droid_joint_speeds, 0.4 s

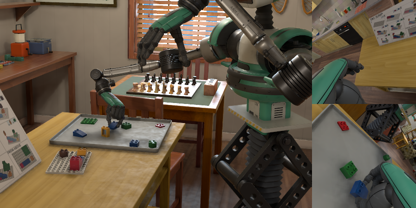R joints 57 49 -50 37 93 -107 -157, 444 -462 33, 15 15 -98, -72 69 -1, 14, tips 15 27 124, 15 67 125, 7 44 68, -10 40 60, -21 40 54. L joints 85 62 -40 109 75 -104 36, 460 291 440, 0 0 -100, -100 0 0, 96, tips 15 12 123, 21 -106 124, 4 -106 125, -13 -107 122, -28 -104 102. Torso joints 328. Base. Camera 806 1405 637, -27 -93 -26, -96 28 2

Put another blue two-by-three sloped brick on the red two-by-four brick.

[-0.03, 0.24, 0.05, 0.52, 0.32, 0.07, 0.64, 1.00, 0.000, 0.000, 0.000, 0.000, 0.000, 0.000, 0.000, 0.000, -0.009, 0.000, 0.002, -0.004, -0.001, 0.004, -0.008, 0.00, 0.00, 0.00, 0.00, 0.00, 0.00, 0.00, 0.00, 0.000, 0.000, 0.000, 0.000, 0.000, 0.000, 0.000, 0.000, 0.000, 0.000, 0.000, 0.000, 0.000, 0.000, 0.000, 0.000, 0.000, 0.000, 0.000]
